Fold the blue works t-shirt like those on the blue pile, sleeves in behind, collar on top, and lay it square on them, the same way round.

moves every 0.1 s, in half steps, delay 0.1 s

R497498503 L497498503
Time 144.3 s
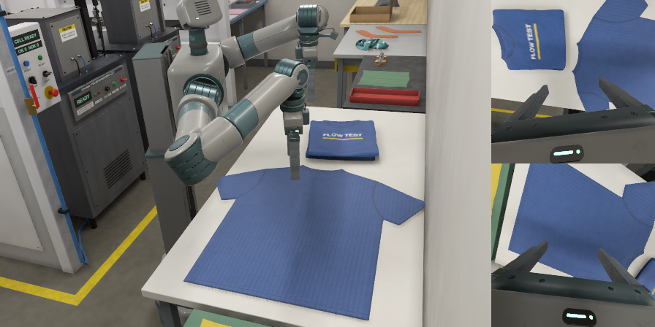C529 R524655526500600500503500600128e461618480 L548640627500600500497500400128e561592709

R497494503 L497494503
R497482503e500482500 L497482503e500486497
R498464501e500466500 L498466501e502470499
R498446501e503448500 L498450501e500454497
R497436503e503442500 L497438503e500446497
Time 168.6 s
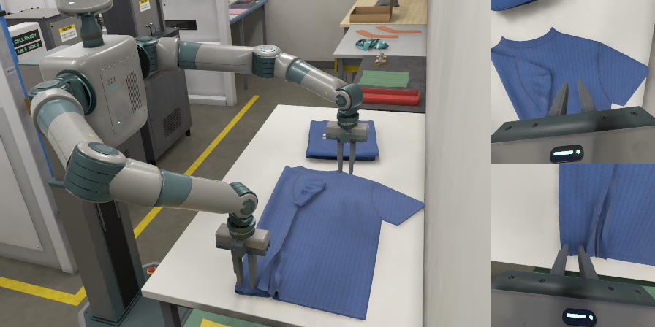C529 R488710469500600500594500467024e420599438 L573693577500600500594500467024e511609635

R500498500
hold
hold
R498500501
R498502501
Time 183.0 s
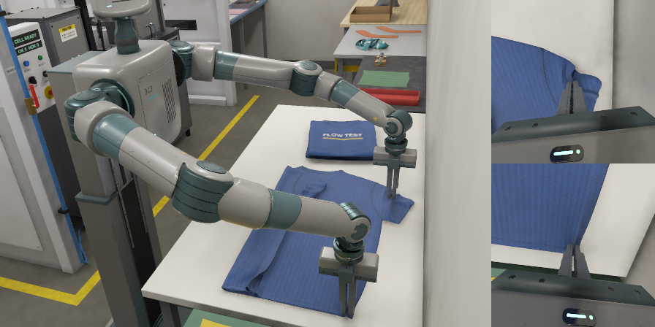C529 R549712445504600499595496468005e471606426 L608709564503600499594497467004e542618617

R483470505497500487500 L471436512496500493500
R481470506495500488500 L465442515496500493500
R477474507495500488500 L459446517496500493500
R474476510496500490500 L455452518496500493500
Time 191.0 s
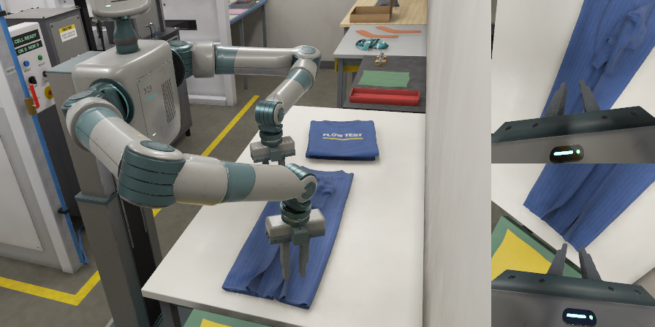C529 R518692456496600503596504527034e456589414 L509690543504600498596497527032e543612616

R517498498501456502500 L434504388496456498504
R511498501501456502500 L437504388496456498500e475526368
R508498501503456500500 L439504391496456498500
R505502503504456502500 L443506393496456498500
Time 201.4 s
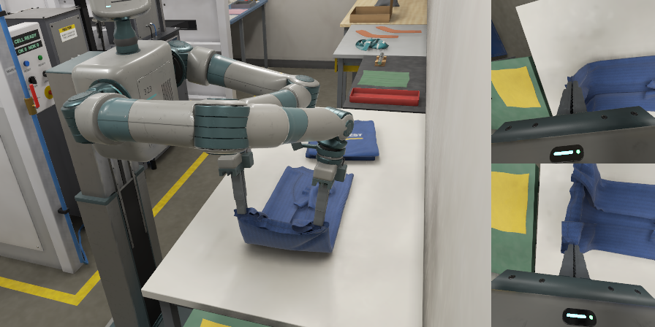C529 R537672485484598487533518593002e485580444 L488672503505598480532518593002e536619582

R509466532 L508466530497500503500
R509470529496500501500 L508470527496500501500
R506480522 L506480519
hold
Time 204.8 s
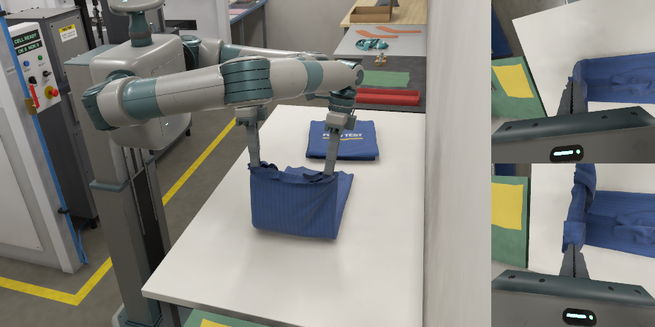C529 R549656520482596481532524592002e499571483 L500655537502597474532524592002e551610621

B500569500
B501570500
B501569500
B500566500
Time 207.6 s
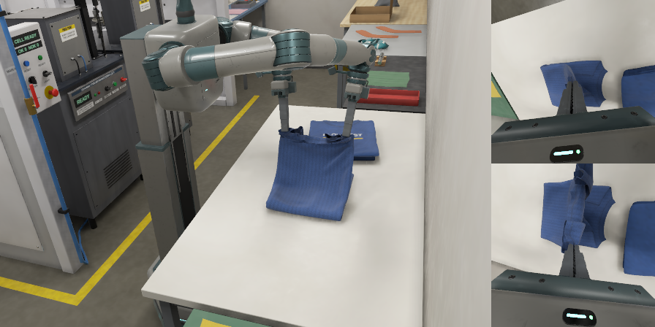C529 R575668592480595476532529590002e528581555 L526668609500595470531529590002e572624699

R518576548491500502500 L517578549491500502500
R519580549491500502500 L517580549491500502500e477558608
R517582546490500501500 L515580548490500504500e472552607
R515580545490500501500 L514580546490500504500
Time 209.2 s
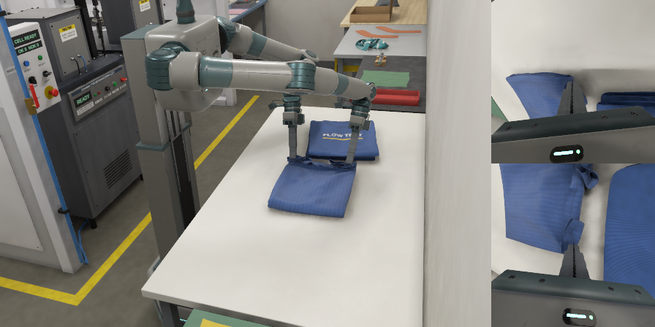C529 R583705612476590464530542586002e535611591 L533705630496590456530543585002e557645741

hold
L497498497
R497498497
hold
hold
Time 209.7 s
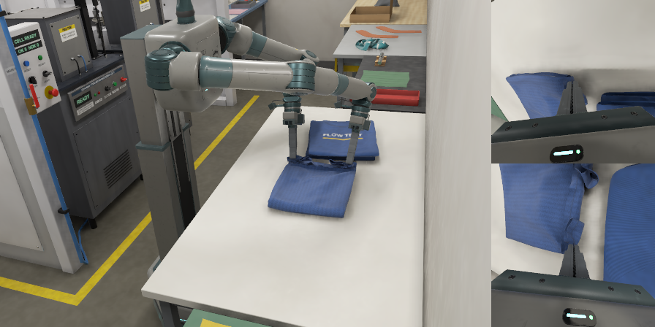C529 R583705612476590464530542586002e535611591 L533705630496590456530543585002e557645741

hold
hold
R496496498499500498512 L496498498500500500512
hold
hold
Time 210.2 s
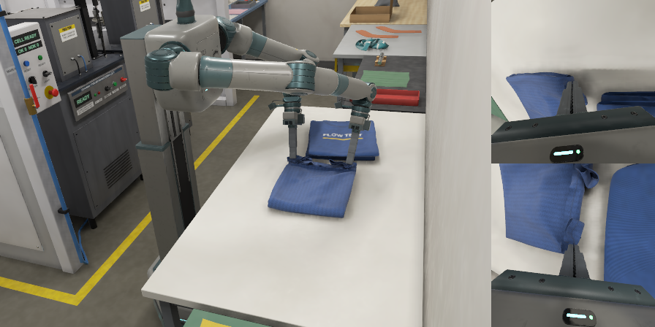C529 R583705612476590464530542585014e535611591 L533705629496590456530543585014e557645740

R497498500500500500500
hold
hold
R496498498
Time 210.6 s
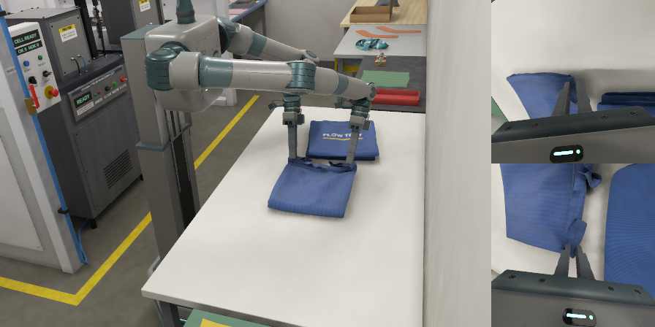C529 R583705612476590464530542585014e535611591 L533705629496590456530543585014e557645740

hold
hold
hold
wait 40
R497496500500500500512 L500496500500500500512
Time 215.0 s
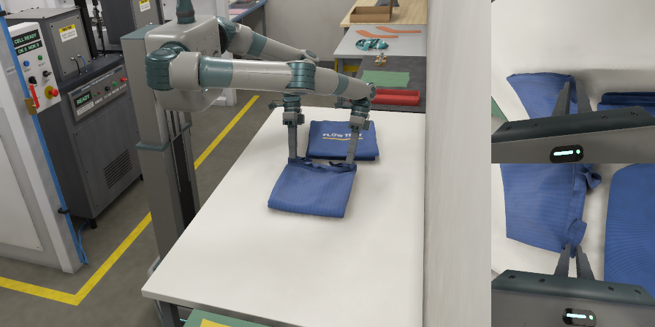C529 R583705612476590464530542585014e535611591 L533705629496590456530543585014e557645740

R498494501 L498494501
R498488504502500499504 L501488504502500499504
R498480507 L499482508504500499500
R499466508507500496504 L501466510507500496504
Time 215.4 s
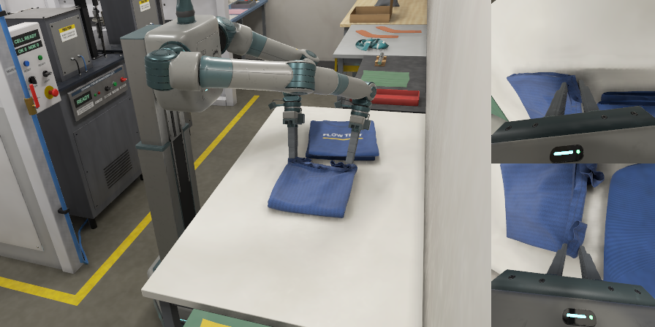C529 R584704613476590464530542586030e535610591 L533704630496590457530542585030e557644741

R502446511514500495500 L502448511514500495500
R501426507520500493504e499438438 L500428506520500493504
R496410495527500492500e495424412 L496412493526500490500e554434407
R492420488525500492500 L492420488526500490500
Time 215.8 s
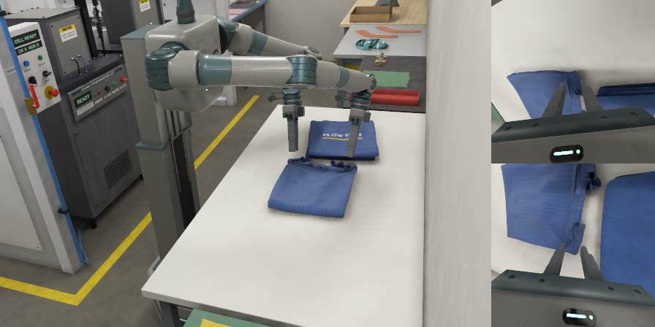C529 R584695615480594471531534589038e535600581 L534695632499593464531534589038e564637733

R494448487517500495500 L494448490
hold
hold
hold
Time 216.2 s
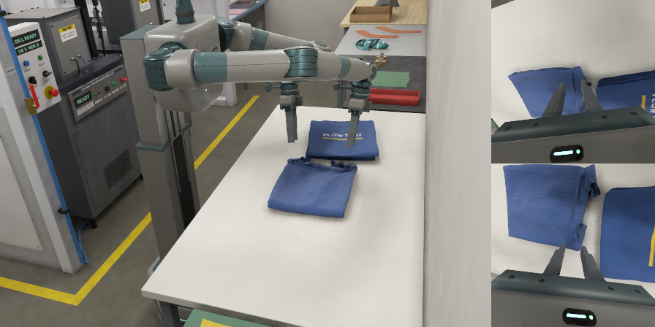C529 R584687613482597481532524592038e534595573 L533687630502596474532524592038e568632724

hold
R487498476502500499500 L490498474502500499500
R479498452506500498500 L481500451506500498500
R472498429507500496500 L472500429507502496500
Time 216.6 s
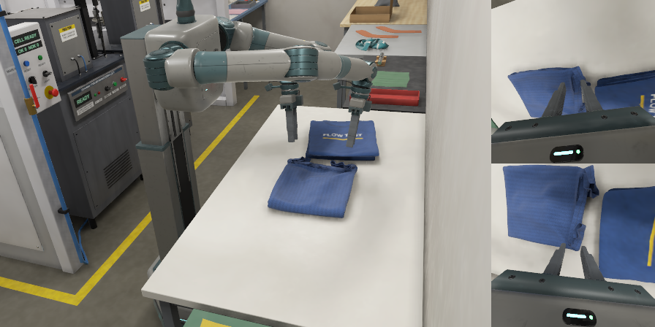C529 R583686610483597481532524592038e533594569 L532687628502597474532524592038e568632719

R467500417510500496503 L467500417510500496503
R464502410510500496500 L465500408510500496500e502498368
R461502401510502496500 L463500400510500496500
R458502391510500496500 L461502391512500495500
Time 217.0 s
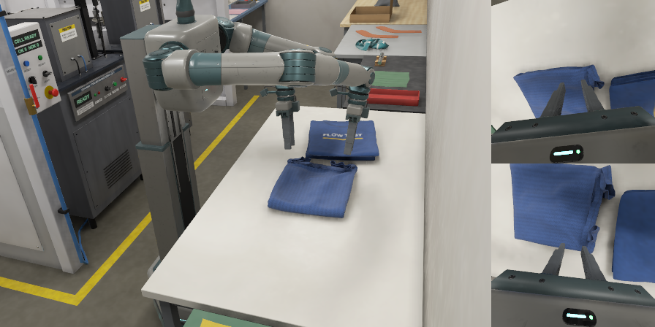C529 R578687597485598486532518593041e527592550 L528687614504598480532518593041e569632696

R454502384513500497500e439498381 L457504384512500495500
R451506381513500497500e430500383 L456508379512500495500
R453512379513500497500e426504392 L456510379510500494500
R455522388510500496500 L459520387509500495500
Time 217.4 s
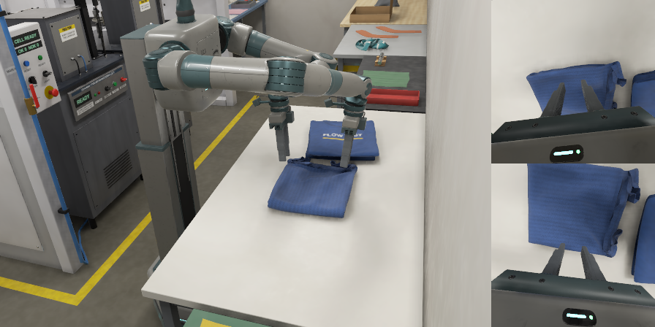C529 R571688577487599494532510594041e515591529 L521688594506599487533510594041e563632668

R460526397510500496500 L463524394509500495500
R462530408509500498500 L468530406507500496500
R466532418509500498500 L473530417505500496500
R471530430 L477530428505500496500
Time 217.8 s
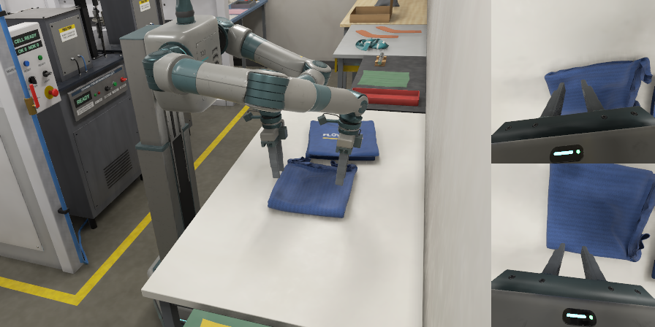C529 R564693558489599500533503595041e503595514 L515693575508599494533503594041e553632649

R476528442504500499500 L480528441503500497500
R483516462 L486518462
L494508484
hold
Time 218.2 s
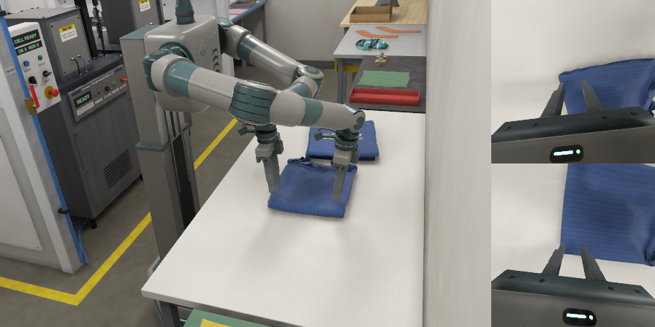C529 R560698548490599503533500595041e498597509 L512698565510599497533500594041e547633641

L500498503
hold
hold
hold
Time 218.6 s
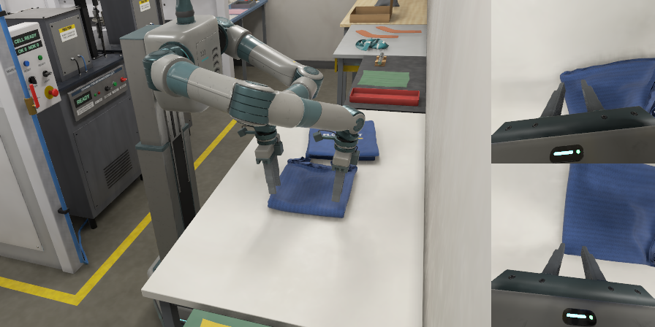C529 R560698548490599503533501595041e498597509 L512698565510599496533501594041e547633641

R501508504 L500506503500500500503
R505518506500500500503 L502516506
R509528508 L505528509
R509532508 L505534509
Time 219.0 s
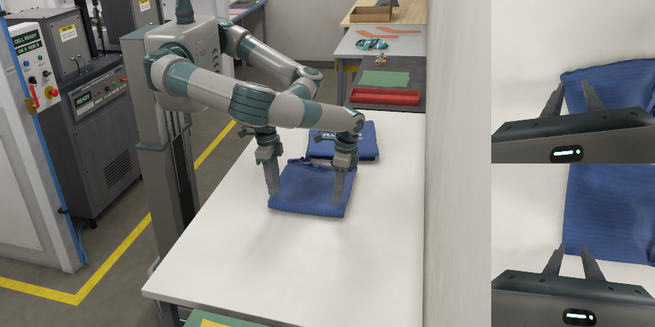C529 R561700548490599503533500595044e499599510 L512700565510599496533500594044e547634642

R509532508 L504534507
R507528505 L502528509
R504516505 L501516507
L501506504
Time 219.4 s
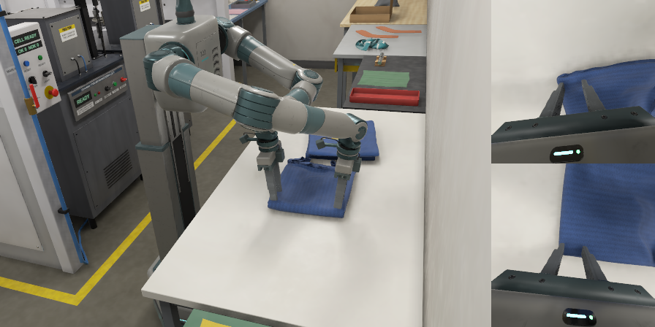C529 R562706549489599503533500595044e501603512 L513705566510599496533500594044e547637643

hold
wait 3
R498498504 L500498503
R500498506
hold
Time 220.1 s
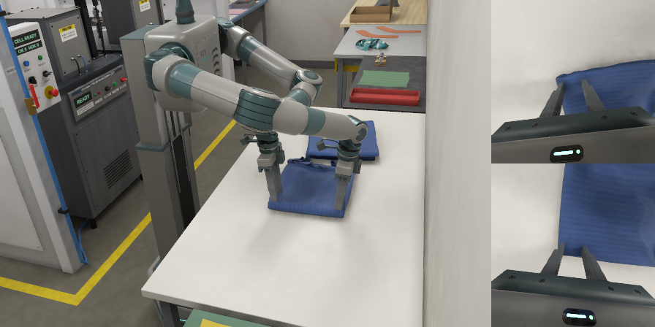C529 R563706550490599503532500595044e501603512 L513706566510599496533500594044e547637644

L498498504
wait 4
R498500501 L500500503
R498502501e503502503 L500502503
R498506501e504502505 L500506503
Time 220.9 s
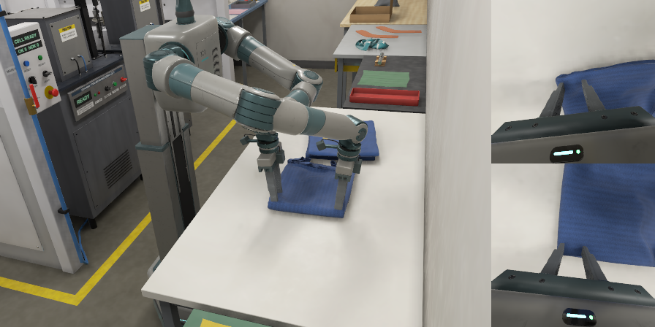C529 R563706550490599503533500595044e501603512 L513706566510599496533500594044e547637644

R500508503 L498508501
R500508503 L498510501
R497510503 L498510501
R497510503 L498510504
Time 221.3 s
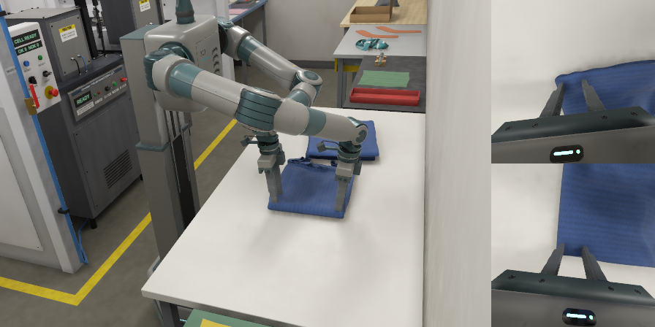C529 R563708550490599503533500595044e501603513 L513708566510599496533500594044e546638644

R498510501 L498510504
R498510501 L498510504
R498510501 L500510503
R498510501 L498510501
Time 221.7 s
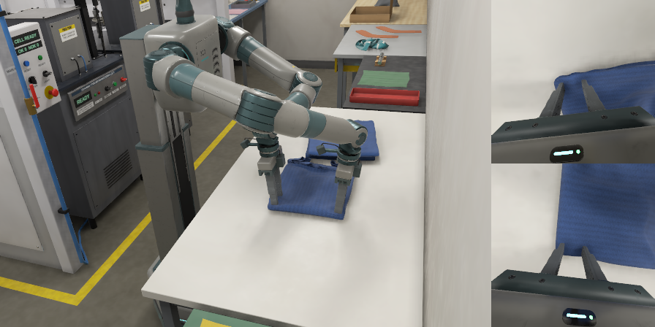C529 R563710550490599503533500595044e502605513 L513710566510599496533500594044e546639644

R500510503 L498510501
R500510503 L498510501
R498496501 L500496503
hold
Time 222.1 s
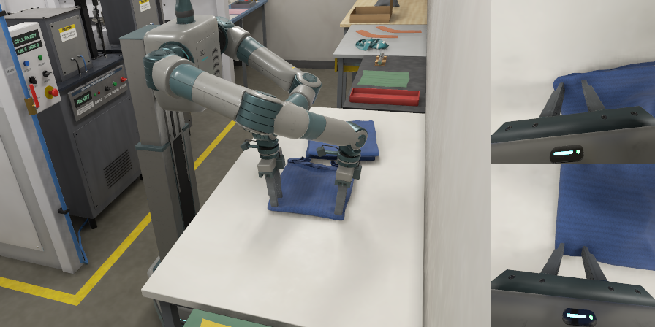C529 R563711550490599503533500595044e502606514 L513711566510599496533500594044e546640644

hold
hold
hold
hold
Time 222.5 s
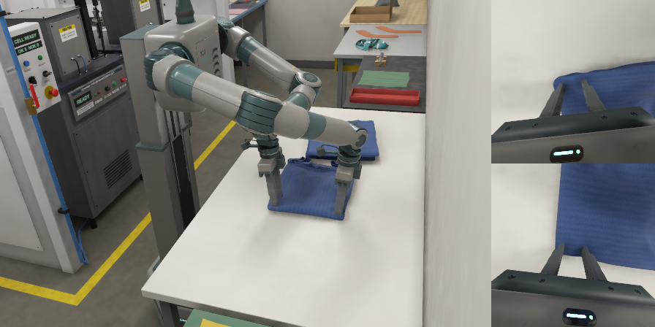C529 R563711550490599503533500595044e502605513 L513711566510599496533500594044e546640644

hold
R498502504 L498502501
hold
L498502501
R498502504500500500490 L500502503500500500491
R500502506500500500490 L501502504
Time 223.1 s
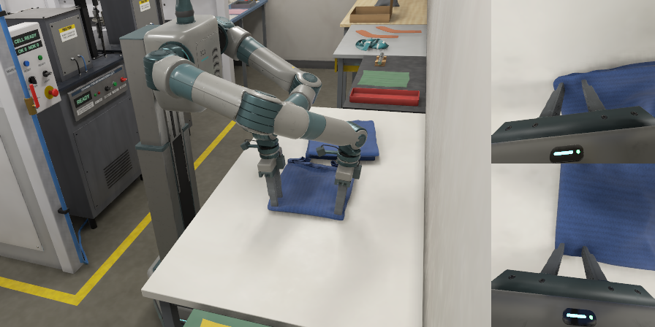C529 R563711550490599503533500595035e502605513 L513711566510599496533500594037e546640644

R501504507500500500496 L502502509500500500493
R501502510 L502502511
R502502511500500500490 L502502511500500500494
R501502513500500500490 L502502511
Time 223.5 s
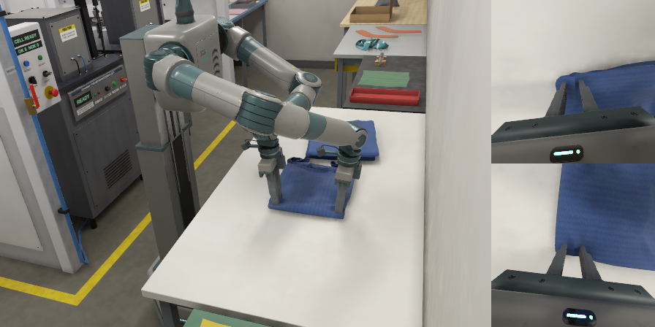C529 R563711551490599503533500595022e502606514 L514711567510599496533500594024e546640645

R502504511500500500497 L503502513500500500492
R501502513 L503504513
R502502514500500500490 L503504513500500500493
R502502514500500500490 L503504513
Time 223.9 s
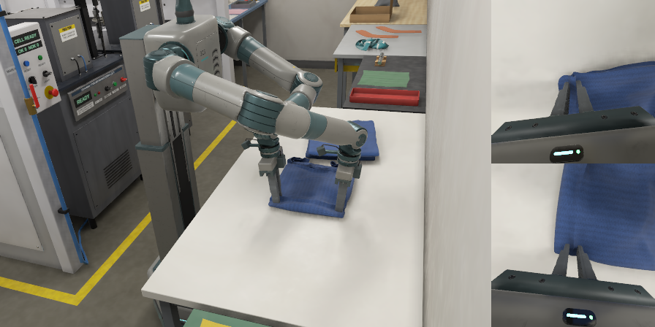C529 R564712552490599503533500595008e503606515 L514711569509599496533501594012e547640647

R503504513500500500497 L503504513502500499495
R502504511 L503504513
R502504511 L505504512
R501502510 L504504510
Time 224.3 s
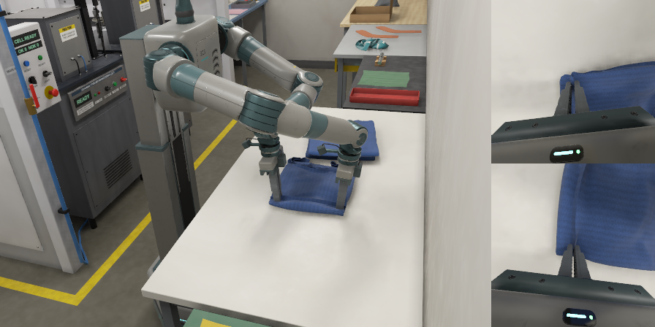C529 R564712554490599503533500595005e504606516 L515711570510599496533500594009e548640648

R501502510 L502504509500500500500
R499504508502500499490
hold
hold
